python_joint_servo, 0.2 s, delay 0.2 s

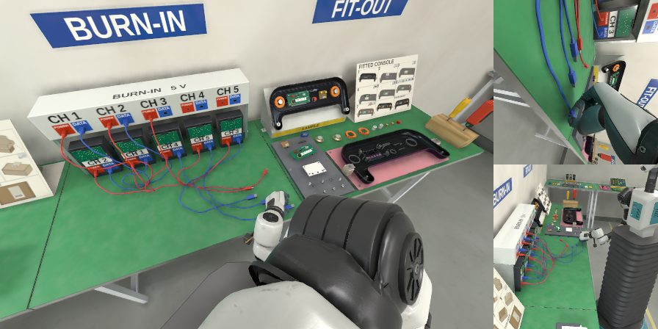R joints -37 14 116 -47 -75 36, 170 -435 18, -36 -62 -70, 86 -50 0, 1, tips 15 35 124, 16 59 125, 7 43 68, -9 40 60, -21 40 55. Torso joints 370. Base. Head -49 49. Camera 51 -63 688, 42 -50 -76, -75 -66 2
arm.servo_j([-0.640, 0.251, 2.021, -0.816, -1.305, 0.625])
arm.gripper.move(0.001)
arm.move_thumb(0.015, 0.035, 0.124)
arm.move_index(0.016, 0.059, 0.125)
arm.move_middle(0.007, 0.043, 0.068)
arm.move_ring(-0.009, 0.040, 0.060)
arm.move_little(-0.021, 0.040, 0.055)
torso.move(0.370)
base.move(0.000, 0.000, 0.000)
head.move(-0.851, 0.848)

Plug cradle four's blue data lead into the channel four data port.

arm.servo_j([-0.581, 0.437, 2.202, -0.527, -1.453, 0.388])
arm.gripper.move(0.000)
arm.move_thumb(0.016, 0.042, 0.122)
arm.move_index(0.017, 0.051, 0.123)
arm.move_middle(0.007, 0.045, 0.064)
arm.move_ring(-0.009, 0.041, 0.057)
arm.move_little(-0.021, 0.041, 0.052)
